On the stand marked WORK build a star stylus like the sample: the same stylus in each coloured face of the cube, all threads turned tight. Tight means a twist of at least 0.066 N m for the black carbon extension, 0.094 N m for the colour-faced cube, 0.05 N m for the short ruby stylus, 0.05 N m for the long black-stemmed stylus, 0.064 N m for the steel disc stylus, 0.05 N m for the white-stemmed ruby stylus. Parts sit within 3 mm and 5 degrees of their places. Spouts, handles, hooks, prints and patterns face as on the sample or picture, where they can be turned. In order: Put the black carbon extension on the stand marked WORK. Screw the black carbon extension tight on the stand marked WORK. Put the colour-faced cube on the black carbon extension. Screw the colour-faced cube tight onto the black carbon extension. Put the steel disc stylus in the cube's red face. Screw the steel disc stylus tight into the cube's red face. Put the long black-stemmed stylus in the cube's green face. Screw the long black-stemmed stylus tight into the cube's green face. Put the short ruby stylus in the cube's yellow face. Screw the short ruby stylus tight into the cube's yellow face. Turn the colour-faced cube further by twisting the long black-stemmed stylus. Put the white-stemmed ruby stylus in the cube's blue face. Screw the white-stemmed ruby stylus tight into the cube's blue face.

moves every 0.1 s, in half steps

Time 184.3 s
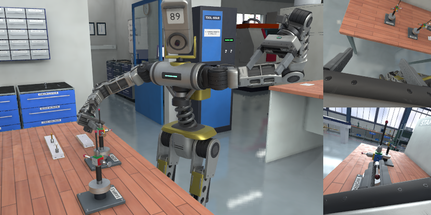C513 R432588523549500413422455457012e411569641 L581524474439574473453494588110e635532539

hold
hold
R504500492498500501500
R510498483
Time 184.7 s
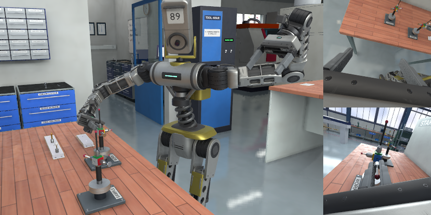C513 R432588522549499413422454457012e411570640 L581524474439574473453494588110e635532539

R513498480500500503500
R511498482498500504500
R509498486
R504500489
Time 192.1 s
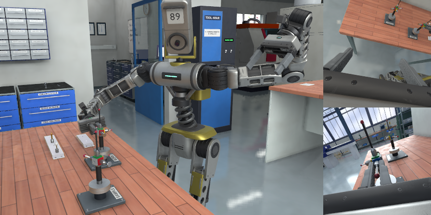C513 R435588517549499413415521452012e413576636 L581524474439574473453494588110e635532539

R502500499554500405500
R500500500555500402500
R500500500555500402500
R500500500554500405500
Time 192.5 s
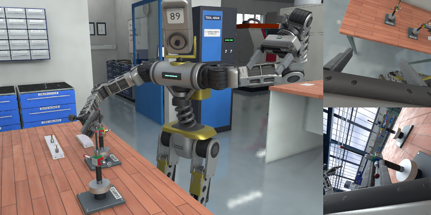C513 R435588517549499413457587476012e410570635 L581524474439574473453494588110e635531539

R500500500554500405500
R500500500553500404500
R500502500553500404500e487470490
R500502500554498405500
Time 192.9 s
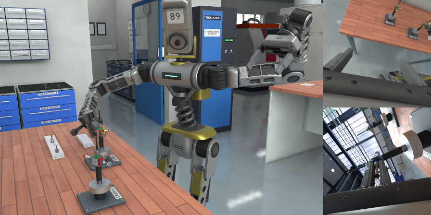C513 R435588517549499413529595515012e408565634 L581524474439574473453494588110e635532539

R500502500554498405500
R500502500554500405500
R500502500554500405500
R500502500554498405500
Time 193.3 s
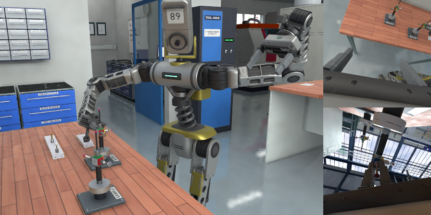C513 R435587517549499413581539545012e406559632 L581524474439574473453494588110e635532539

R500502500555498402500
R501502502555500402500
R501502502554500405500e494472485
R501502502554498405500
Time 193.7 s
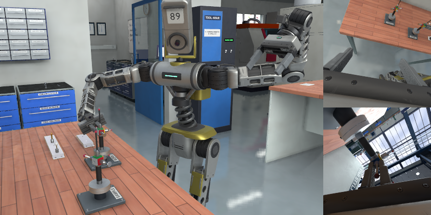C513 R435587517549500413579457544012e405554629 L581524474439574473453493588110e635532539

R501502502553498404500
R501502502553500404500
R501502502553498404500
R501502502553498404500
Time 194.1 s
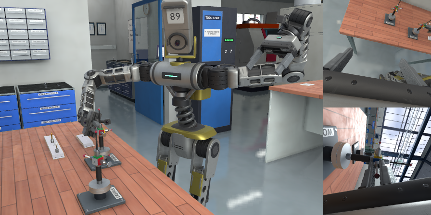C513 R435588517549499413524404514012e404549626 L581524474439574473453494588110e635532539

R501502502554498405500e498476484
R501502502554498405500
R501502502553500404500e499474481
R501500502551500408500
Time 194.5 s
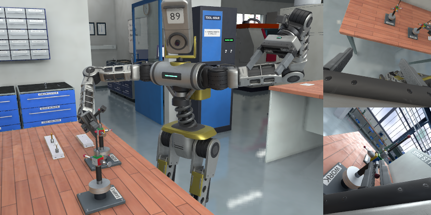C513 R435588517549499413453415474012e404544622 L581524474439574473453494588110e635532539

R501500502539498429500
R501500502525498454509
R501500502513500478500
R501500502504500492500
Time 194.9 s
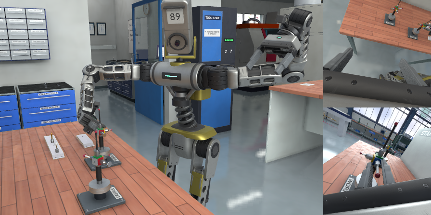C513 R435588517549500413431439461021e404542620 L581524474438574473453494588110e635532539

hold
hold
hold
R502498499477500542500
R502498499455500583500
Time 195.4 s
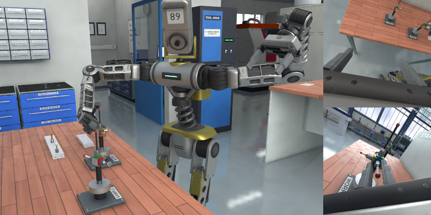C513 R435588517549500413439428466021e404543621 L581524474439574473453493588110e635532539

R500500500449500595500e500516517
R498500501446500595500
R500500500444500596500
R500502500447500596500e501520512
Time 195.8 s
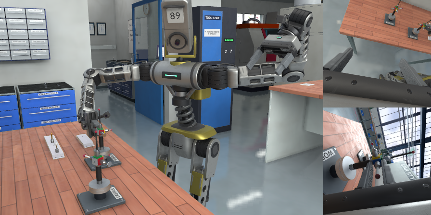C513 R435588517549499413506400504021e404548625 L581524474439574473453494588110e635531539

R500500500447500596500
R500498500447500596500
R500500500446500595500
R500500500446500595500
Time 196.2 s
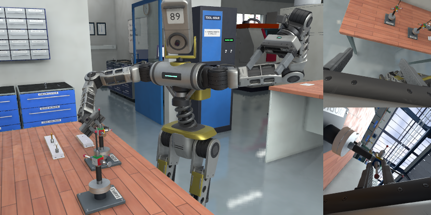C513 R435588517549500413569439539021e404552628 L581524474438574473453494588110e635532539

R500500500447500596500e504518512
R500500500447500596500
R502500499446500595500
R500500500446500595500
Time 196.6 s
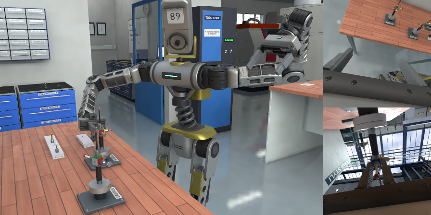C513 R435588517550500413585518549021e406557630 L581524474439574473453493588110e635532539

R500500500447502596500e506520511
R500500500447502596500
R500498500446500595500
R500500500446500595500
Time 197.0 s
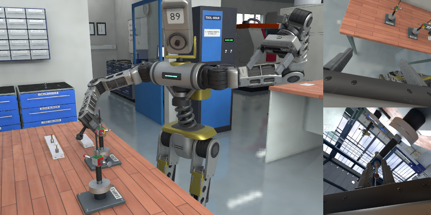C513 R435587517549500413545586525021e407562633 L581524474438574473453494588110e635532539

R500500500447500596500
R502500499447500596500
R502500499446500595500e508520504
R500500500446500595500
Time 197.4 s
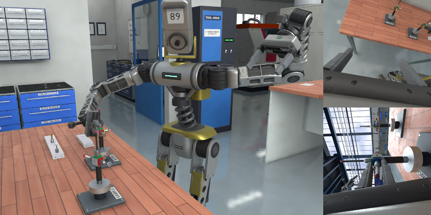C513 R435588517549500413474595485021e409568634 L581524474439574473453494588110e635532539

R500500500447500596500
R500500500447500596500
R502498499446500595500
R500500500448500591500
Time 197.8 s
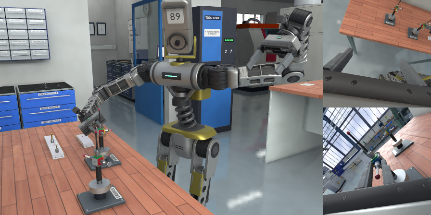C513 R435587517549500413421541455021e412574636 L581524474439574473453494588110e635532539

R500500500461500571500
R500500500475500546488
R500500500487500522500
hold
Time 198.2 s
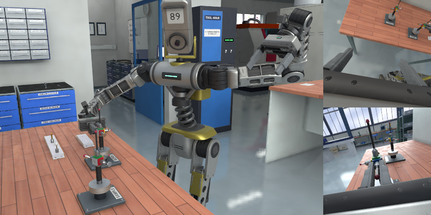C513 R435587517549500413413497451012e414577636 L581524474439574473453494588110e635532539

hold
hold
R501500502500500500500
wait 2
R501500502523500458500
R501500502547500418500e485472496
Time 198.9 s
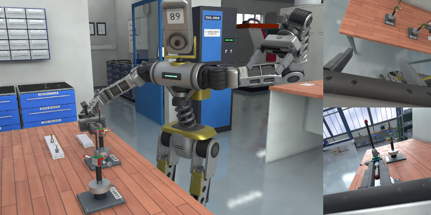C513 R435587517549500413413511451012e413576636 L581524474439574473453494588110e635532539

R503500500553500404500
R501500502555500402500
R501500502555498402500
R503500500555498402500
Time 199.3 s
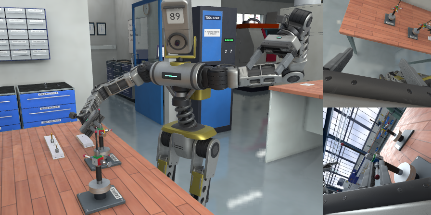C513 R435587517549499413449581471012e410570635 L581524474439574473453494588110e635532539

R504500502555500402500e486468491
R504500502555500402500
R502500503555498402500
R502498503555498402500
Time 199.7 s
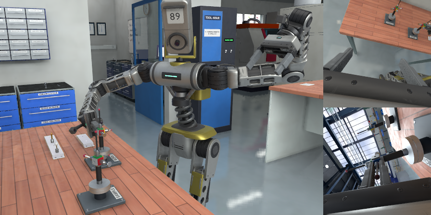C513 R435588517549500413519598510012e408564633 L581524474439574473453494588110e635532539

R502498503555498402500
R502498503555498402500
R502498503555498402500
R501498502555498402500
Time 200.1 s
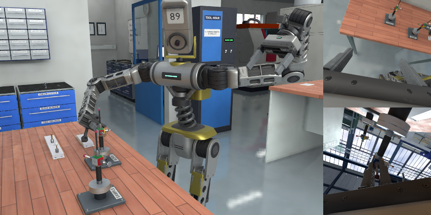C513 R435588517549500413576548543012e406559631 L581524474439574473453493588110e635532539

R501498502553498401500e492470486
R501498502555500402500
R501496502553500404500
R501498502553500404500
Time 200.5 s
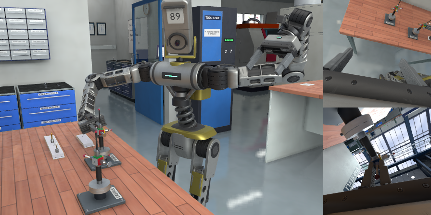C513 R435588517549500413582466546012e405554629 L581524474439574473453493588110e635532539

R501498502553498404500
R501498502553500404500e496472481
R498498501553500404500
R498498501553500404500
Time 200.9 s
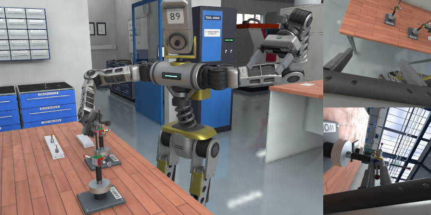C513 R435588517549500413532407518012e404548625 L581524474439574473453494588110e635532539

R498498501553500404500
R498498501553500404500
R498498501553500404500
R498500501551500408500e500478483
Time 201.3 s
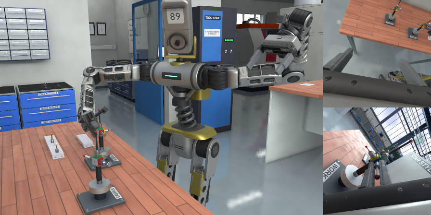C513 R435587517549500413461411478012e404544622 L581524474439574473453494588110e635532539

R498500501539500429500
R498500501525500454510
R498500501512500476509
hold
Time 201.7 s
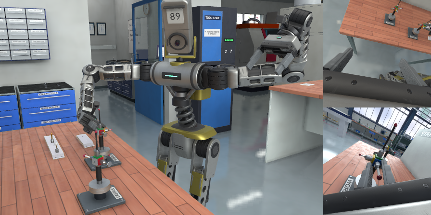C513 R435587517549499413431439461022e404541620 L581524474439574473453494588110e635532539

R501502502502500499500
hold
R500500500
hold
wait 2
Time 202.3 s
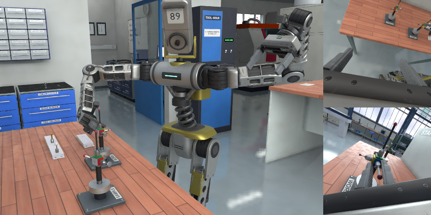C513 R435588517549500413430440461021e404541620 L581524474439574473453494588110e635532539

R500500500477500542500
R502500499455500583500
R500500500446502595500e500516513
R500500500446500595500 Le501498504
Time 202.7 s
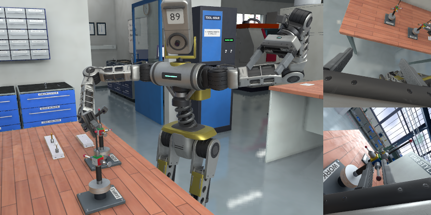C513 R435588517549499413478403488021e404544622 L581524474438574473453494588110e635532539

R500500500447500596500
R500500500447500596500
R500502500447500596500
R500500500445500598500
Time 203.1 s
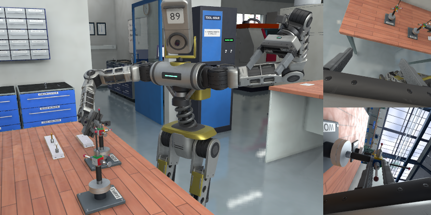C513 R435588517549500413549417528021e404549625 L581524474438574473453493588110e635531539

R500500500445500598500
R500500500447500596500
R500500500446500595500
R500500500446500595500
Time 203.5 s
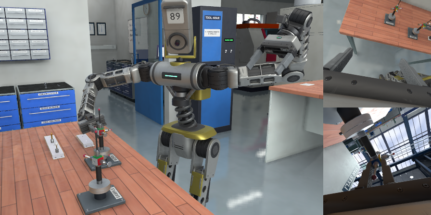C513 R435588517549500413586487549021e405555629 L581524474439574473453494588110e635531539

R500500500447500596500e504518509
R500500500447500596500
R500500500446500595500
R500500500446500595500
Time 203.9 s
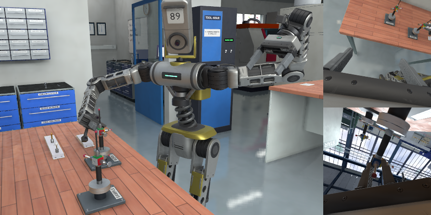C513 R435588517550500413566565537021e406560631 L581524474439574473453493588110e635531539

R500500500447502596500
R500500500447502596500
R500500500446500595500e508520507
R502500499446498595500
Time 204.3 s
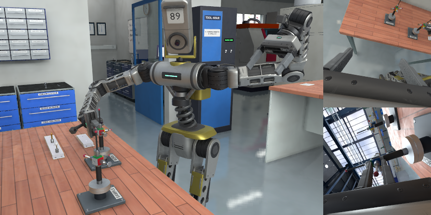C513 R435588517549500413501600500021e408565633 L581524474439574473453494588110e635531539

R502500499447500596500
R500500500447500596500
R501498502446500595500
R500500500446500595500
